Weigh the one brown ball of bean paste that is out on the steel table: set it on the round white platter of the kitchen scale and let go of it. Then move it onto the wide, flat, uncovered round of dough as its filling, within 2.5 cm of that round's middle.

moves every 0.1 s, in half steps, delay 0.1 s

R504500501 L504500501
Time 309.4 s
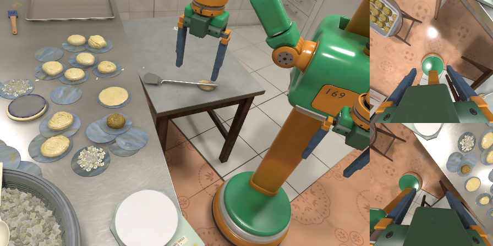C547 R517591374500600500412500547080e547547412 L592611329500600500411500546080e642559322

R495506503498504502500
R480516506495510505500
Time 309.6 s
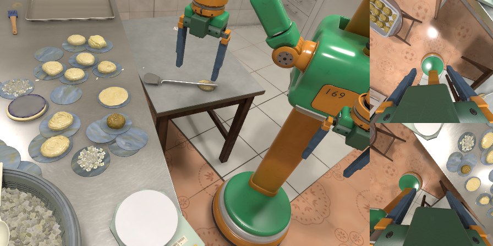C547 R517591374500600500412500548080e547547413 L592611329500600500411500546080e642559322

R463530510492518508500
R450540513491524512500
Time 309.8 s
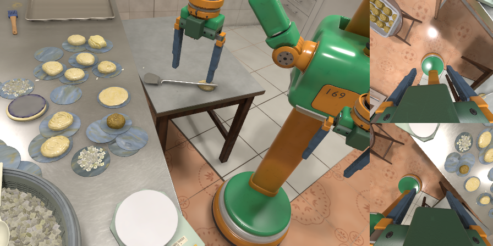C547 R514593375498600498414500552080e547548414 L592611329500600500411500546080e642559322

R443546516488528516500
R441546515488528516500 L502500500
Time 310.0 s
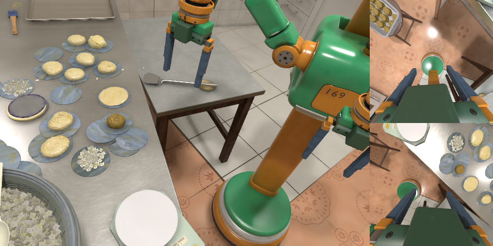C547 R506600377491599493422497562080e544552419 L592611329500600500411500546080e642559322

R441546515488528516500
R441548515488530516500
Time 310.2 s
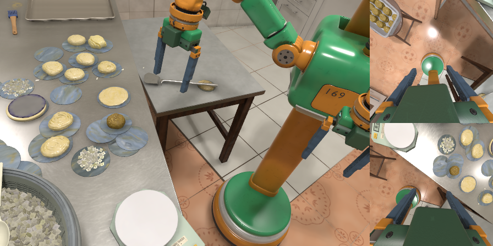C547 R499605379485598490429496570080e543555422 L592611329500600500411500546080e642560322

R444548514488530516500e490524518
R443548516488530516500e491522514
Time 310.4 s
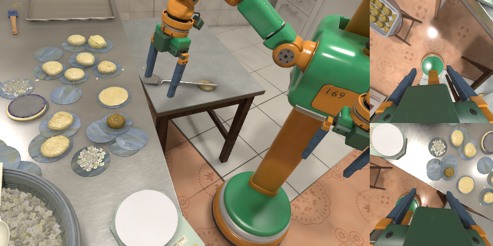C547 R493611380479597488437496578080e541558424 L592611329500600500411500546080e642560322

R443548516488528516500e489524512
R444550514488528516500e488526508
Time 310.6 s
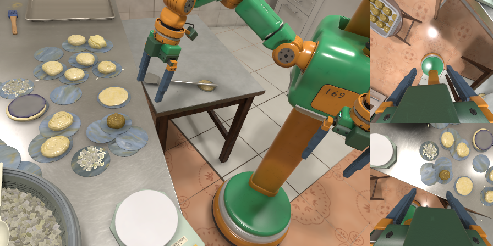C547 R486617382473595486446497584080e540560425 L592611329500600500411500546080e642560322

R446552514488530516500e488524506
R446554512488530516500
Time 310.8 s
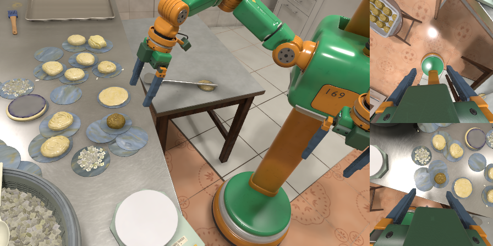C547 R481621383468594486454497589080e540562426 L592611329500600500411500546080e642560322

R448556511488530516500
R452558512488530516500
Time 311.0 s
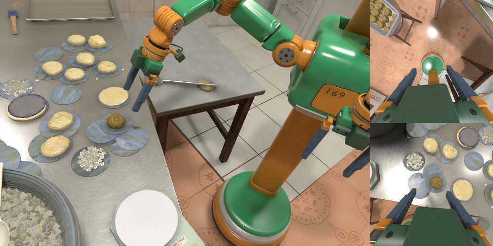C547 R475628384461591486464499593080e538565426 L592611329500600500411500546080e642559321

R463552508489526514500
R476542505491520512500
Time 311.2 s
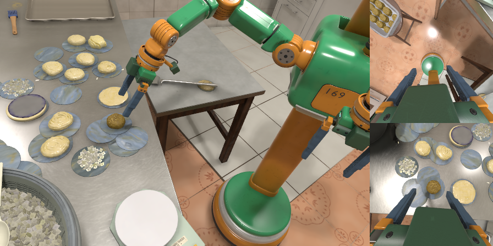C547 R470634385455588486474502597080e536568425 L592611329500600500411500546080e642559321

R487526503494512507500
hold
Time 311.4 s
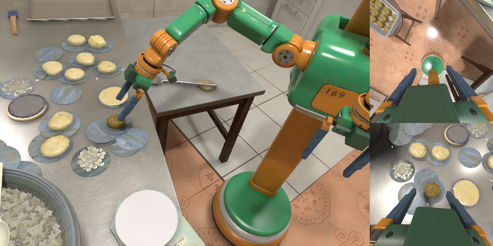C547 R467639386451586487481504598080e535571425 L592611329500600500411500546080e642559321

hold
hold
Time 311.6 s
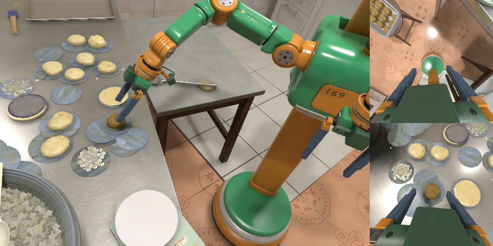C547 R467639386451586487481504598080e535571424 L592611329500600500411500546080e642559321

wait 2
R505498503
hold
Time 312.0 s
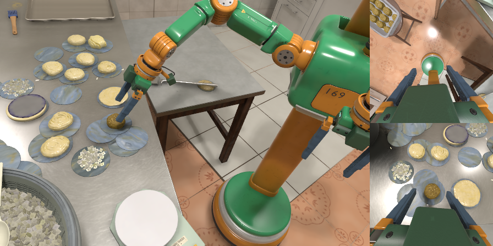C547 R467639386451586487481504598080e535571424 L592611329500600500411500546080e642559321

hold
R504502501
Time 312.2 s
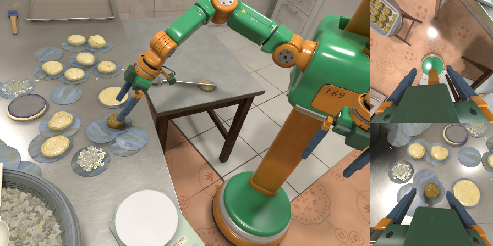C547 R468639386450586487481504598080e535571425 L592611329500600500411500546080e642559321

R502516502
R498532502500502502500
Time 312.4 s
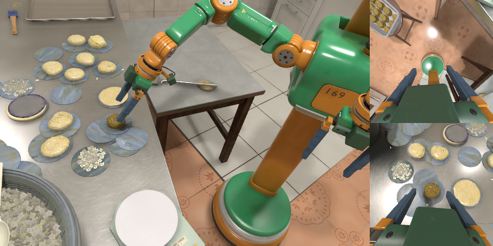C547 R468640386450586487481504598080e535571425 L592611329500600500411500546080e642559321

R494542501
R492548500e490536492
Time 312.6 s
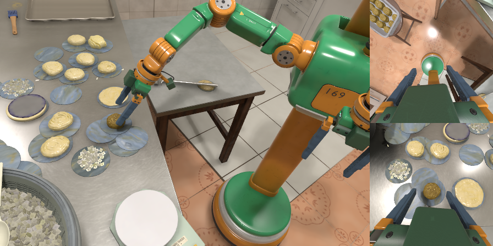C547 R467644386450586487482504598080e534573424 L592611329500600500411500546080e642559321

R494540499e490536492
R496524501
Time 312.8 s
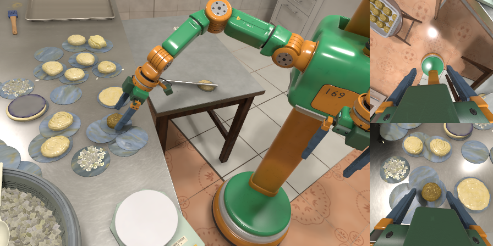C547 R465650386450586487482504598080e532579423 L592611329500600500411500546080e642559322

R499510504
hold
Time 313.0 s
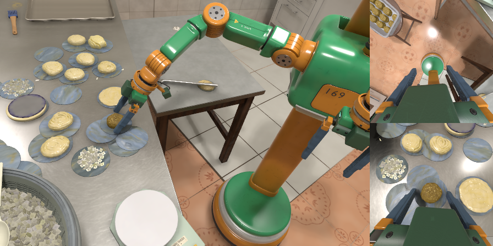C547 R465652386450586488482504598080e532580423 L592611329500600500411500546080e642559321

hold
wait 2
R506498501
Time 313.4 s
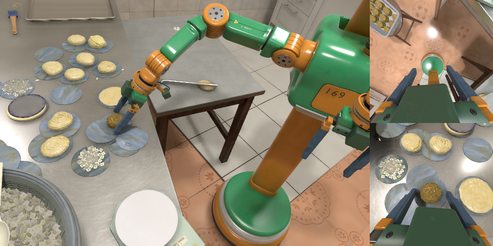C547 R465652386450586487482504598080e532581423 L592611329500600500411500546080e642559321

hold
R506496501
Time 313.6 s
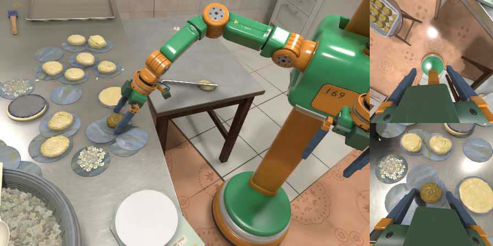C547 R465652386450586487482504598080e532581423 L592611329500600500411500546080e642559321

hold
hold
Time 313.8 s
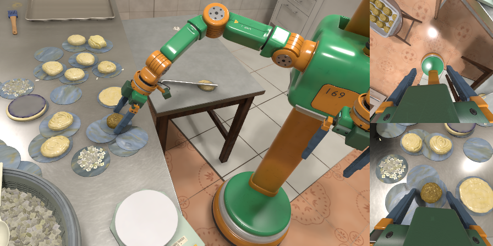C547 R465652386450585487482504598080e532580423 L592611329500600500411500546080e642559321

hold
R503498503502500500460
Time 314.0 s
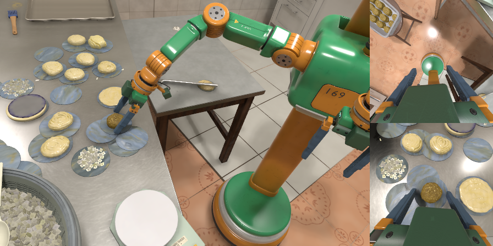C547 R465652386450586487482504598080e532580423 L592611329500600500411500546080e642559321

hold
hold
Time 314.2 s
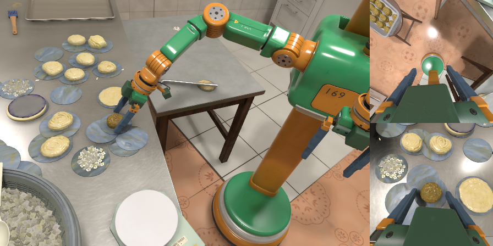C547 R465652386450586488482503598055e532580423 L592611329500600500411500546080e642559321

hold
hold
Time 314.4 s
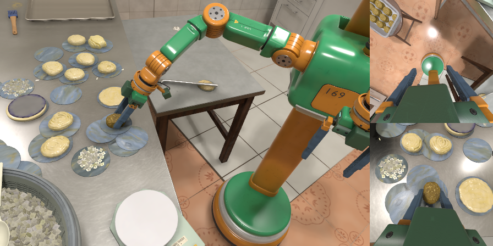C547 R465652386450586488482503598041e532580423 L592611329500600500411500546080e642559321

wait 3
R506480499500502500500
R507462497502502500500
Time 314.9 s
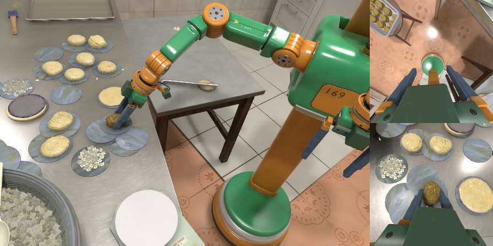C547 R465651386450586488482503598040e532579423 L592611329500600500411500546080e642559321

R510458492504502501500
R511462488504502501500
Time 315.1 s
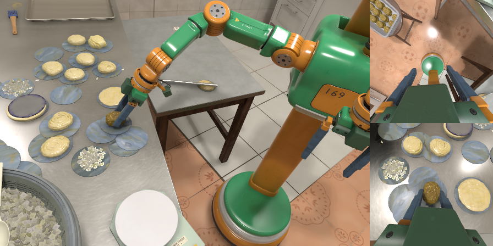C547 R465647385450586490483502598040e533577422 L592611329500600500411500546080e642559321

R508476492
hold
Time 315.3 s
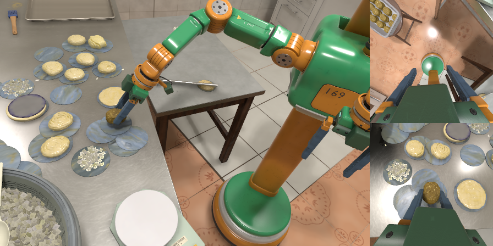C547 R466643383449586491484501599040e533575421 L592611328500600500411500546080e642559321

hold
hold
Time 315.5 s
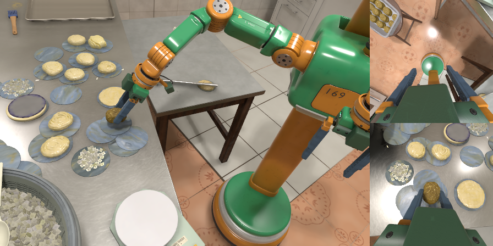C547 R466643383449586491484501599040e533575421 L592611328500600500411500546080e642559321

hold
hold
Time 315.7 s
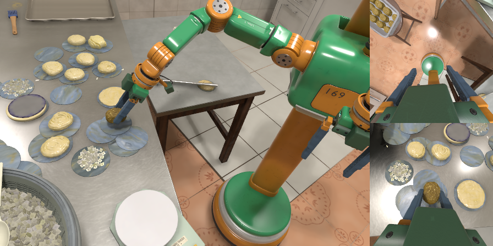C547 R466643383449586491484501599040e533575421 L592611329500600500411500546080e642559321

R511490486500496502500
R520480468500492502500
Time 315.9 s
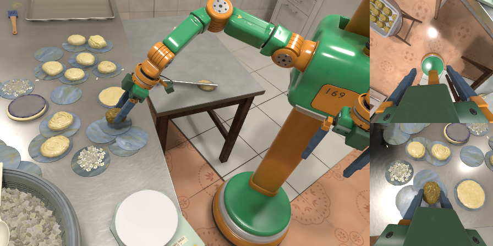C547 R466643383449586491483501599040e533575421 L592611329500600500411500546080e642559321

R531474445500488500500
R539470427500482500500
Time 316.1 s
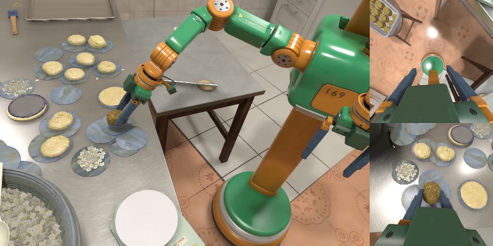C547 R469640376449585488478500598040e533572419 L592611329500600500411500546080e642559321

R544472416500476500500
R545476410500472500500
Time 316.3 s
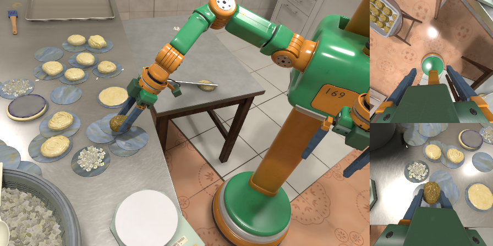C547 R472637369450585486473500596040e533571417 L592611329500600500411500546080e642559321

R545482408498470500500
R547486408498470500500
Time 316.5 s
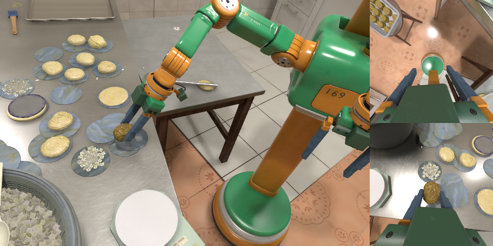C547 R478635356452585480460500592040e533567410 L592611328500600500411500546080e642559322

R547490408498468500500
R548492406498468500500
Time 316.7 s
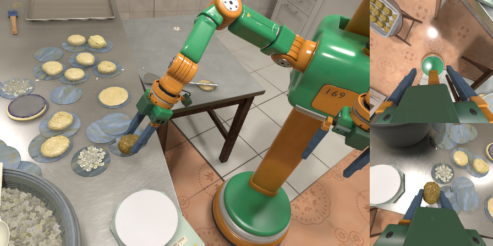C547 R483634346455586474450499586040e533565404 L592611329500600500411500546080e642559322

R548498406498470500500
R547504408498472500500
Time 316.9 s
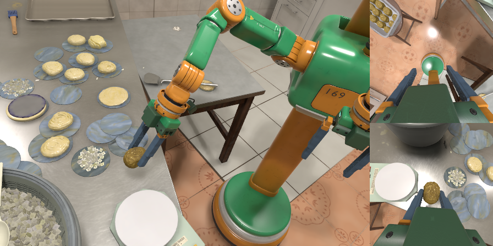C547 R488634335458586470440499580040e534565397 L592611329500600500411500546080e642559322

R547510410498474500500
R544518414498476500500
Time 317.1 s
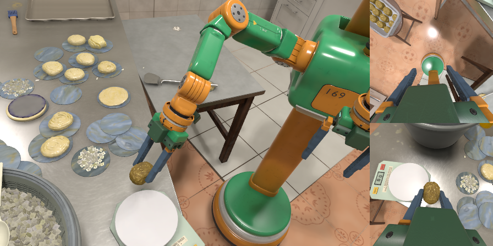C547 R492635325461586466433499574040e535566390 L592611328500600500411500546080e642559322

R537528426498482500500
R531534443498488500500
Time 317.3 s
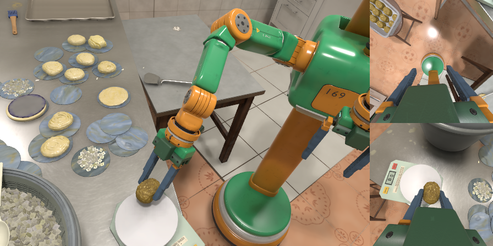C547 R496638317464586464428499569040e537569383 L592611328500600500411500546080e642559322

R520530466
R509522488
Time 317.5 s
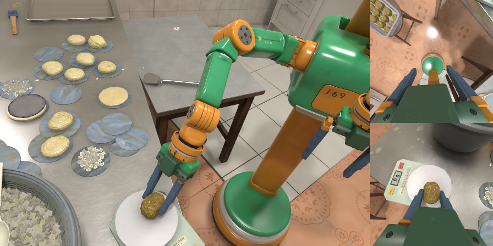C547 R498642313465586463426499568040e537571381 L592611328500600500411500546080e642559322

R502510498
R502502500
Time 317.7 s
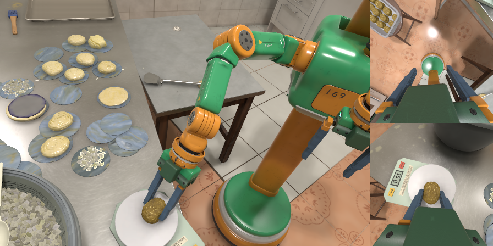C547 R499644312465586462426500567040e538572379 L592611329500600500411500546080e642559322

hold
hold
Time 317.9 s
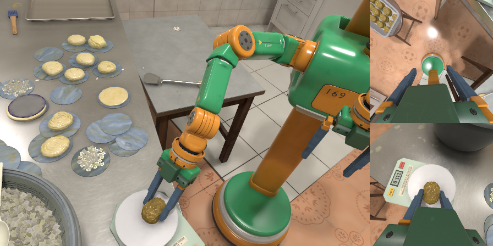C547 R499644312465586462426500567040e538573379 L592611329500600500411500546080e642559322

hold
hold
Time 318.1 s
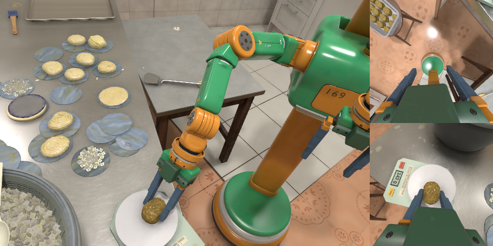C547 R499644312465586462426500567040e538573379 L592611329500600500411500546080e642559322

R502500502e505498495
Re506498493
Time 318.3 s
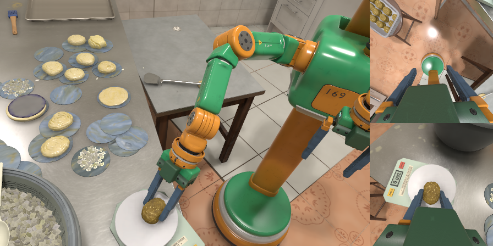C547 R498644312465586462426500567040e538573379 L592611329500600500411500546080e642559322

R502500502
hold
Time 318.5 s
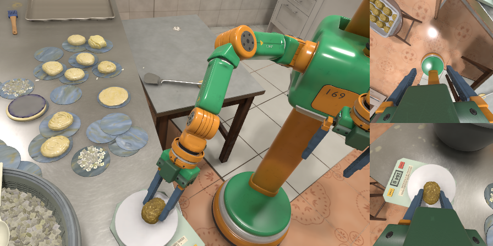C547 R498644312465586462426500567040e538572378 L592611329500600500411500546080e642560322

hold
R502500500500500500540
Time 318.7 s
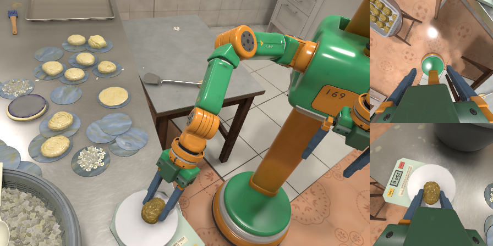C547 R498644312465586462426500567040e538572378 L592611329500600500411500546080e642560322

hold
hold
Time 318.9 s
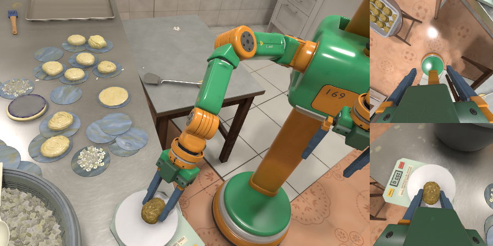C547 R498644312465586462426500567063e538572378 L592611329500600500411500546080e642560322

hold
hold
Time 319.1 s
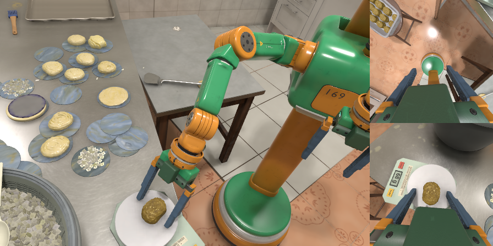C547 R498644312465586462426500567080e538572378 L592611328500600500411500546080e642560322

hold
R505488503
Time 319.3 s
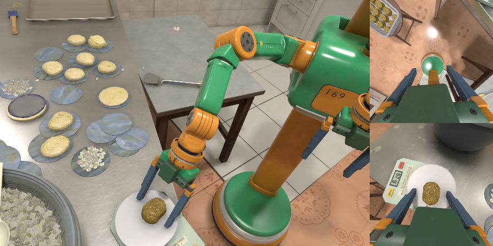C547 R498644312465586462426500567080e538572378 L592611329500600500411500546080e642559322

R507470506
R510458510
